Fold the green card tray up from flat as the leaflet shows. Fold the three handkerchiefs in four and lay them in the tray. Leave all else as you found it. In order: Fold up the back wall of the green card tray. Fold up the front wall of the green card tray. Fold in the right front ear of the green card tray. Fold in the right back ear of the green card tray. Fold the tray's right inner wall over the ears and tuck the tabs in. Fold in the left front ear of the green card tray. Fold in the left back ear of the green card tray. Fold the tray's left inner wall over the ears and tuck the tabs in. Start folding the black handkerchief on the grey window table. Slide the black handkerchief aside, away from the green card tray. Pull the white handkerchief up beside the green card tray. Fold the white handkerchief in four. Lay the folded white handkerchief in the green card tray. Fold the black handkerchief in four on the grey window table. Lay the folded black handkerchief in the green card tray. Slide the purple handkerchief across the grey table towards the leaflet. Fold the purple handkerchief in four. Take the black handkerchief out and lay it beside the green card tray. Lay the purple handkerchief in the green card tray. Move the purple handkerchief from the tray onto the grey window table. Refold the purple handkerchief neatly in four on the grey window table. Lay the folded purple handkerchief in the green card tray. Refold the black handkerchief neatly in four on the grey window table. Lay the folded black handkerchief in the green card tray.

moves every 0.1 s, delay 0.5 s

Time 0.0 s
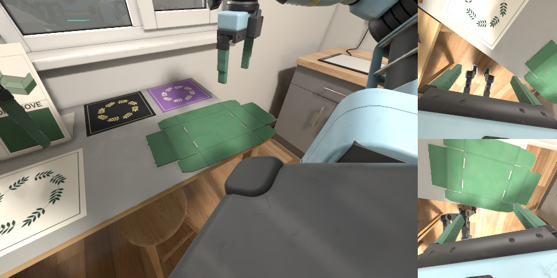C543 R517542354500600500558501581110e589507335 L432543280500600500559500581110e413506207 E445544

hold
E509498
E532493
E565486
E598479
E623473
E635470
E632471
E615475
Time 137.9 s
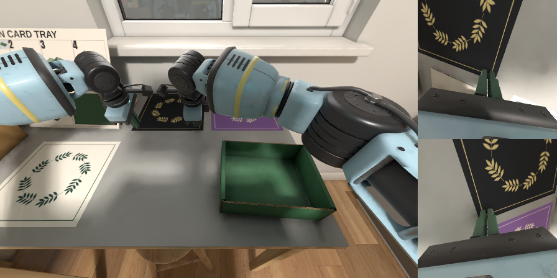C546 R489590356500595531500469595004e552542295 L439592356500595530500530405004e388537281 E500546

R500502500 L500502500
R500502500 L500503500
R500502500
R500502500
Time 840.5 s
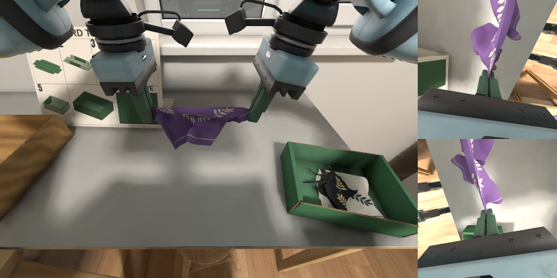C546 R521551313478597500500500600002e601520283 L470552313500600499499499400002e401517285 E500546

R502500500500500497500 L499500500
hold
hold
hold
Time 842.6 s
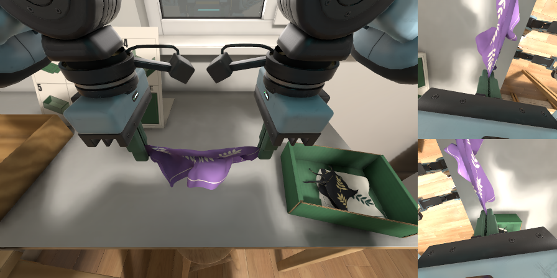C546 R524557292500600500501500600002e599514282 L471558292500600499499499400002e396518282 E500546

R500500500
hold
hold
R500500501501500500500 L500500501
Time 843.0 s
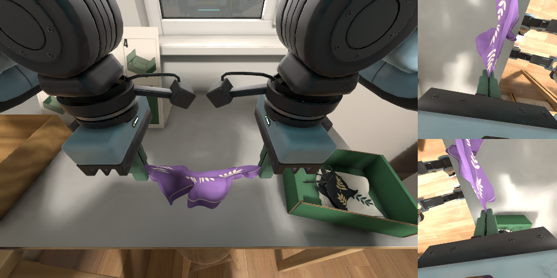C546 R524561287500600500501500600002e600516282 L472562287500600498499498400002e395519282 E500546

R501498506503500500500 L501498507502500500500
R502497514505500500500 L503497514505500500500
R504495523507500500500 L505495523508500500500
R505494529510500500500e502496497 L506494529510500500500
R506493531511500500500e503495496 L506493531511500500500
R505493531511500500500e503497497 L505494531511500500500
R504495532511500500500e502500499 L505495532512500501500
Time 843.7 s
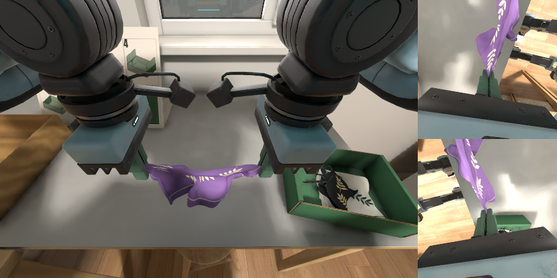C546 R524560288500600502501498600002e600516282 L472562288500600499499499400002e396519282 E500546

R503497533512500500500e501499499 L504497533512500501500
R503500533512500500500 L502499533512500500500
R502501532513500500500 L501502532513500500500e501501501
R501503531513500500500 L500504531513500500500
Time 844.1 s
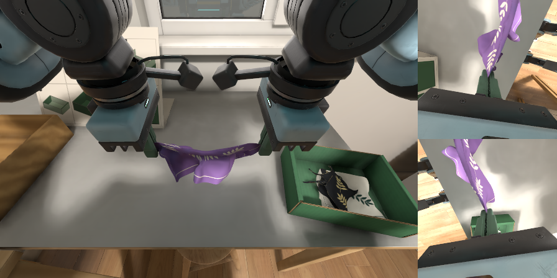C546 R526558299500599514500486599002e601515280 L474559299500599513500513401002e398518283 E500546

R500506528512500500500 L500506529512500500500
R500510523510500500500 L499509524510500500500
R499512518508500500500 L499512519508500500500
R500514509 L500514509
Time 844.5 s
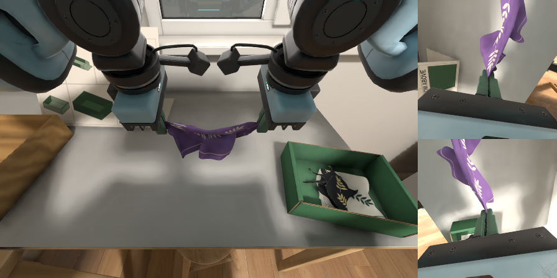C546 R527557313500595531501469595002e602515280 L476558313500596529499529404002e401517284 E500546

R500513501 L500514501e498503500
R500508499501500500500 L500509498e500501500
L500502499
hold
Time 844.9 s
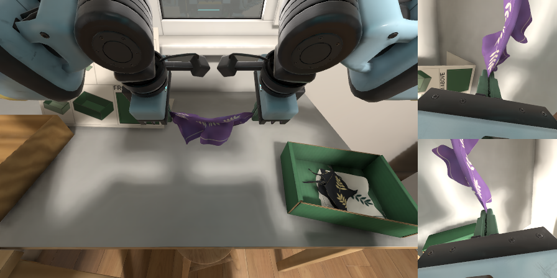C546 R528559324500589545501455589002e602517281 L477560324500590544500544410002e401519285 E500546

hold
hold
hold
hold
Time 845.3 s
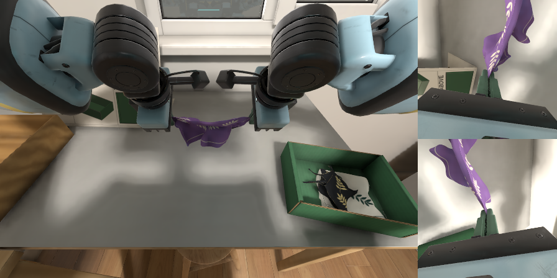C546 R528564328501587550501450587002e602520282 L476566328500588548500548412002e400521286 E500546

hold
hold
R500503497 L500503497
R500507493 L500507493
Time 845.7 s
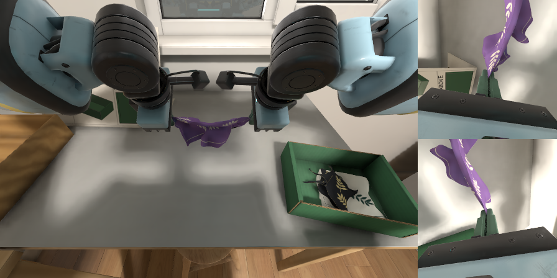C546 R528564328501587550501450587002e602520282 L477566328500588548500548412002e400521286 E500546

R500510489 L500510490
R500512487 L500512487
R500513485 L500513485
R500512485 L500513485
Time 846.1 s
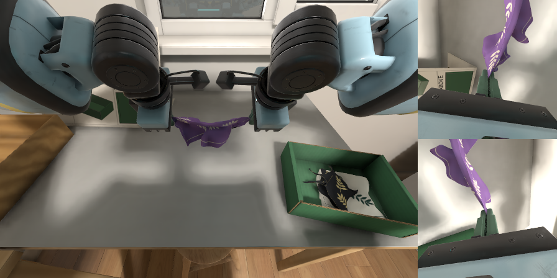C546 R528564328501587550501450587002e602520282 L477566328500588548500548412002e400521286 E500546

R500512484e503501499 L500512485
R500512484 L500512484
R500511483499500500500 L500511483499500501500
R500511483498500500500 L500511483498500501500
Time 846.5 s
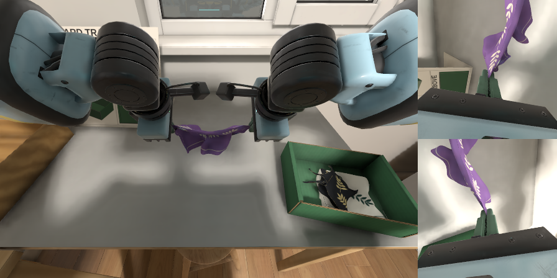C546 R528568323501586550501450586002e603522282 L477570323500588548500548412002e400523286 E500546

R500510482496500500500 L500510482497500500500
R500510481495500500500 L500510481496500500500e500500501
R500509482495500500500 L500510481495500500500
R500510481495500500500 L501510481494500500500
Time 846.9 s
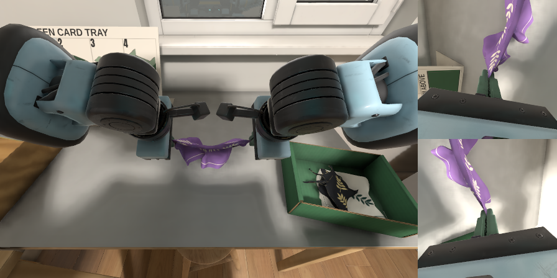C546 R528574317501586550501450586002e604523282 L477575316501588548500548412002e399525286 E500546

R500511481491500500500 L501511481491500500500
R500511481487500500500 L501510481487500499500
R500509485488500500500 L500508485488500499500
R500506489491500500500e501500500 L500506490491500500500
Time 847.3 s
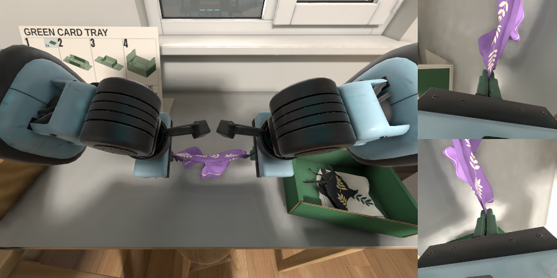C546 R528578309501589546501454589002e604525282 L476579309500589545499545411002e399527286 E500546

R500503494495500500500 L500504494495500500500
hold
hold
hold
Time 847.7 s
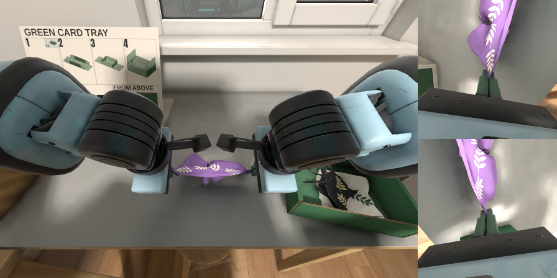C546 R528583300501594534501466594002e604527283 L477584300500595532500532405002e399529287 E500546

R500502498498500500500 L500501498498500500500
R500503494496500500500 L500503494496500500500
R500505490493500500500 L500505490493500500500
R500506488491500500500 L501506488491500500500
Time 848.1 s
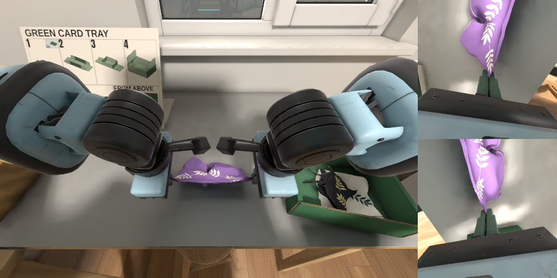C546 R528585298501597526501474597002e604528283 L476586298500597524500524403002e399531287 E500546

R500507487489500500500 L501506487489500500500
R500507487488500500500 L500506487488500500500
R500506489489500500500 L500506489489500500500
R500504492491500500500 L500504492492500499500
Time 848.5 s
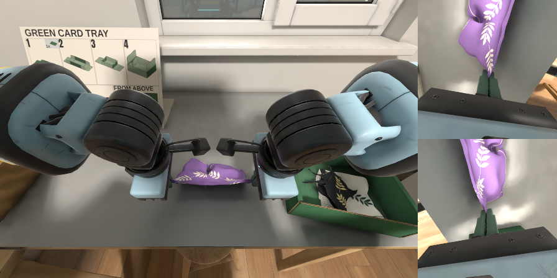C546 R528586296501598522501478598002e604528283 L476587296500598520500520402002e399531287 E500546

L500502496495500499500
L500501499498500500500
R500500500
hold
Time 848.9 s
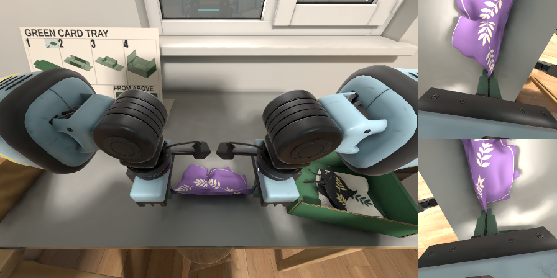C546 R528589290500600506501494600002e604531283 L476590290500600504500504400002e399534287 E500546

R500500500500500500510 L500500500500500500510
hold
hold
hold
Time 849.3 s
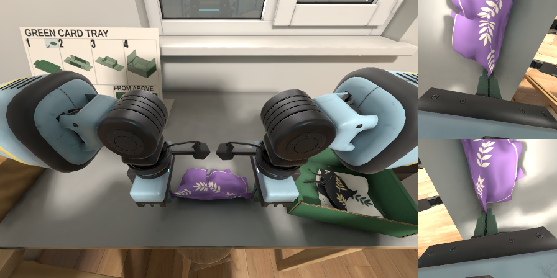C546 R528589289500600500500500600002e604532284 L476590289500600498500498400002e399536287 E500546

R500500500500500500508 L500500500500500500508
hold
R501500500 L499499500
R506498500 L494498500
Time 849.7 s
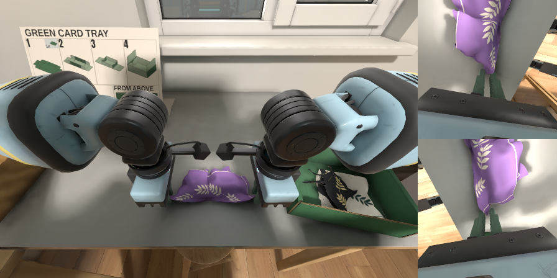C546 R528589289500600500500500600012e604532284 L476591289500600498499498400012e399536287 E500546

R511496500500500500504 L489496500500500500504
R512491500 L488491500e488493493
R511487500 L489487500e489490493
R507490500 L493490499
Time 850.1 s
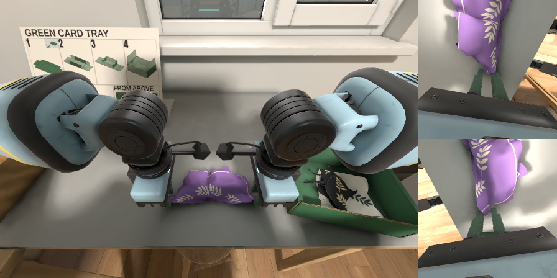C546 R528589289500600500500500600020e604532284 L476591289500600498499498400020e399536287 E500546

hold
hold
hold
R499496502 L501496503
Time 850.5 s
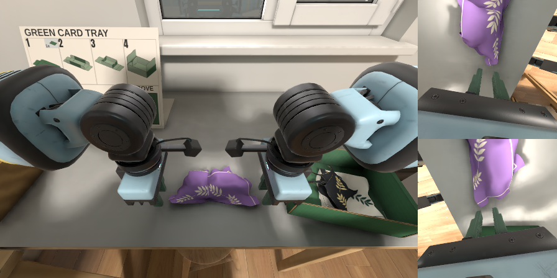C546 R532586289500600500500500600024e608531281 L472587289500600498499498400024e395534285 E500546

R499491506500500500503e497491500 L501491507500500500503
R497487511 L502487512
R496486516 L504485515
R495488519 L506488518
R494492520 L506491521
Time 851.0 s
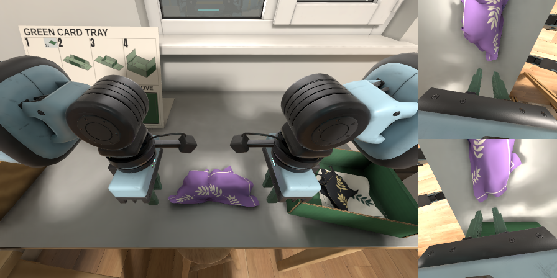C546 R533584289500600500500500600024e609530280 L471585288500600498499498400024e394532284 E500546

R493496522 L507495523
R492498523 L507498523
R493500519 L506500519501500500500
R495500513 L504500513
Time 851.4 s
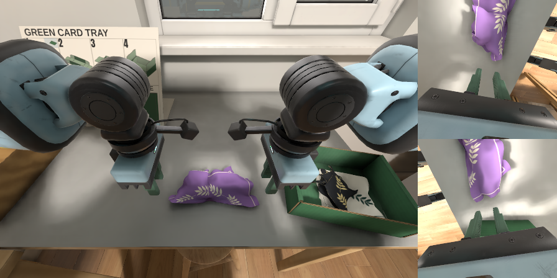C546 R532579293500600500500500600027e608527281 L472581293500600498499498400027e395530285 E500546

R498500507 L503500506
hold
R500500500
hold
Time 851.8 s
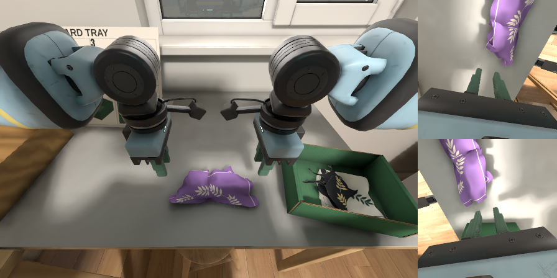C546 R529577303500600500500500600027e603527283 L475578303500600498499498400027e400530287 E500546

L500501500500500500497
R499502498 L503503499500500500497
R497506496500500500496 L507506498
R496509494499500500500 L511509496499500500500e509500504
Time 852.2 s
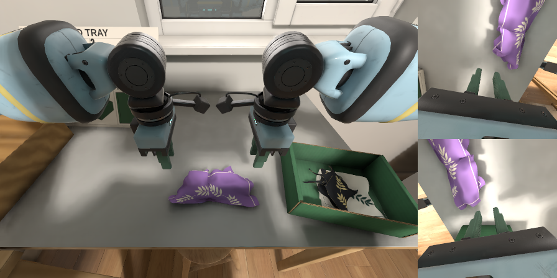C546 R528577306500600500500500600027e601527284 L477578306500600498499498400027e402530288 E500546

R495511493499500500494 L514511495499500500497
R495512493499500500500e497503502 L516511495
R495512493499500500500e496501502 L515512495
R497510494e499503501 L512510496
R498507495 L509507497499500500500
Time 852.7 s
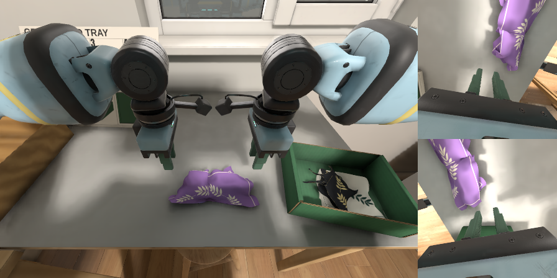C546 R527578306500600500500500600027e601528285 L477579306500600498499498400024e403530289 E500546

R499503498 L505503498
R499502499
hold
R500500500
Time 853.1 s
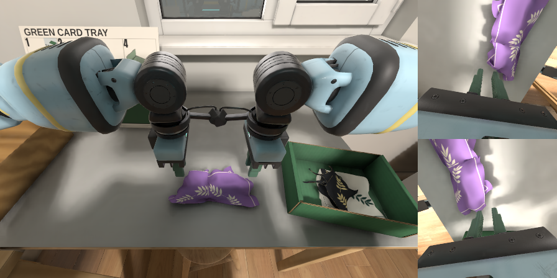C546 R525582303500600499501501600021e600529286 L483583303500600497499497400021e408531291 E500546

L500500500
R499498502500500501500 L500502500
R498495504500500503497 L501504500500500500503
R496493506501500505500 L502506499
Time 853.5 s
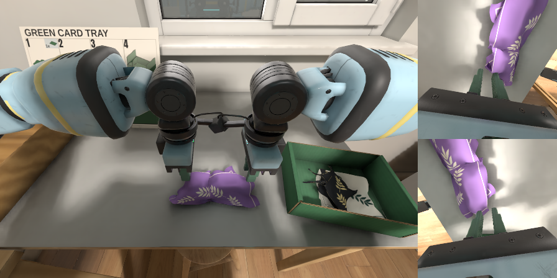C546 R524585301500600498501502600021e599531286 L487586302500600497500497400021e410533292 E500546

R495492508501500506500 L502507499
R493493509501500507500 L501508499
R492495508501500507500 L501508500
R491497508501500507500 L500508500
R490498508500500507500 L500508500
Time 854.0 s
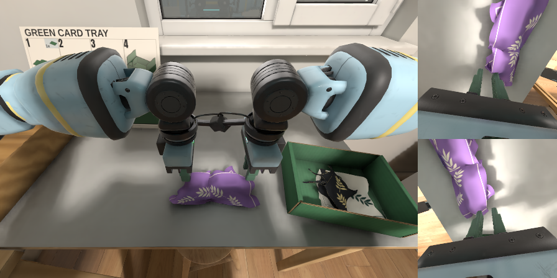C546 R524584302498600498500502600018e600531286 L487587302500600497499497400024e410533292 E500546

R491500506500500506500 L500506500
R493500504500500504500 L500504500
R496500503500500502500 L500502500
hold
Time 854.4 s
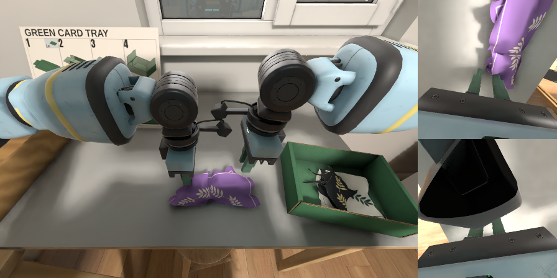C546 R521581306489599500500500600018e601532285 L487590302500600497499497400024e411535292 E500546

R500500500
hold
hold
L500502500
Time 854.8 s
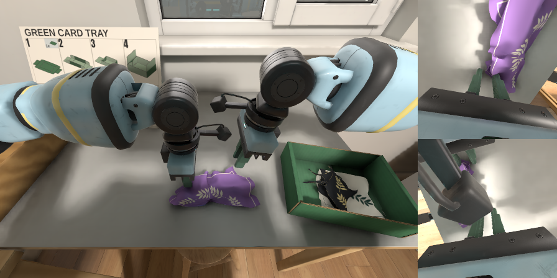C546 R517581308480598500500500600018e601534285 L487593302500600497499497400024e411537292 E500546

hold
L500503500
hold
L500504500
hold
L500504500500500500497
hold
L499503500500500500497
hold
L500504501501500500496
hold
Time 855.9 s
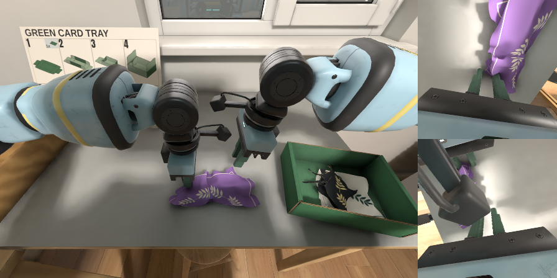C546 R517581309480598500500500600018e601534286 L488593302500600497499497400024e411537292 E500546

hold
hold
L499503501500500501496
hold
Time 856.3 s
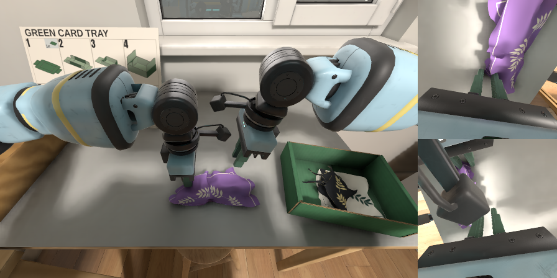C546 R517581309480598500500500600018e601534286 L487593302500600496499496400018e411537292 E500546

hold
L500504501
L500504501500500500497
hold
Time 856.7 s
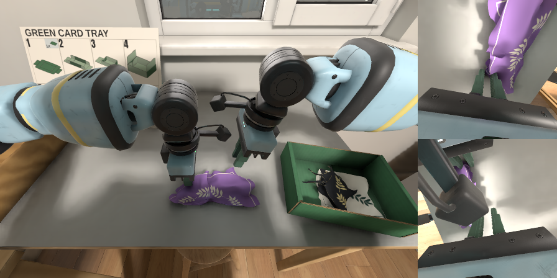C546 R517581309480598500500500600018e601534286 L488593302500600497499497400011e411537292 E500546

hold
hold
L499504500500500500497
hold
hold
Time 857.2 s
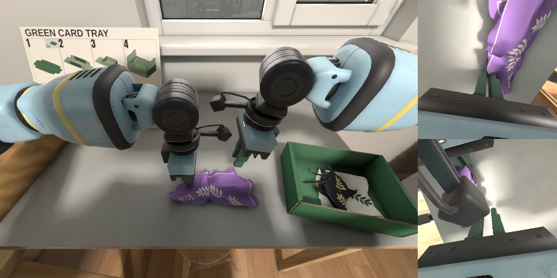C546 R517581309480598500500500600018e601534286 L488593302500600497499497400007e411537293 E500546

L499503500
hold
L499504500
hold
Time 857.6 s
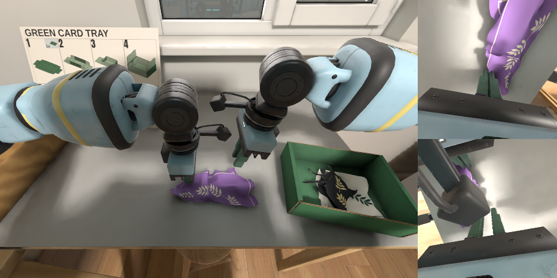C546 R517581309480598500500500600018e601534285 L488593302500600497499497400002e411537292 E500546

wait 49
R500501500497500500500
R500502500493500500500
R500503501490500499500
R500503501487500499500
R500504501486500499500
R500504501486500499497e490504505
R500503500486500499497
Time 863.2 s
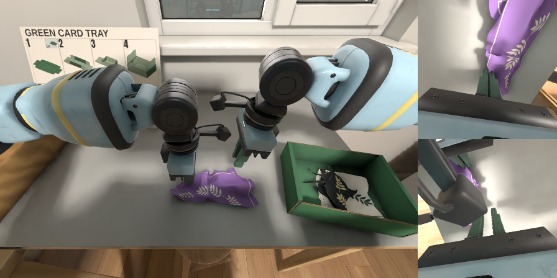C546 R517581309480598497500503600018e601534286 L488593302501600497499497400002e410537292 E500546

R501502500486500499500
R501503500486499499500
R500504500487499499500
R499505499490500499500
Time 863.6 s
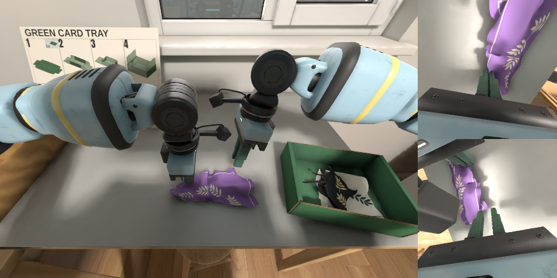C546 R517582309481596481500520598018e597537288 L488593302501600497499497400002e411537292 E500546

R499506498493500499500
R499508497
R498509496499500500500
R499508496
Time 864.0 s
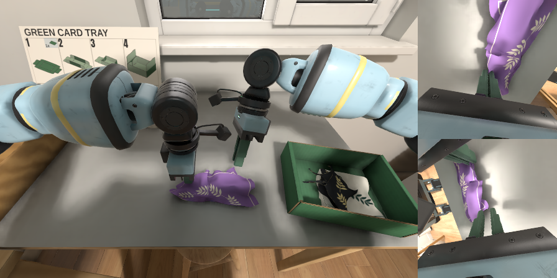C546 R517583309482589458500542591015e592539290 L487593302500600497499497400002e410537292 E500546

R499506497
R499504498
hold
hold
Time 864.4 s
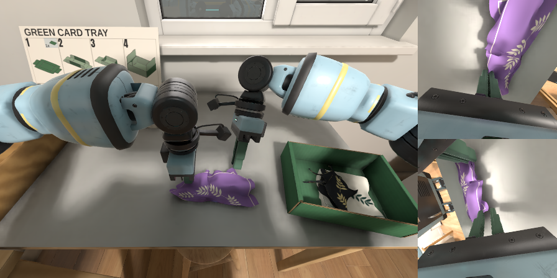C546 R517586308483585451500550587015e589542291 L488593302501600497499497400002e410537292 E500546

hold
R499500501500500500496
R499500501500500500493
hold
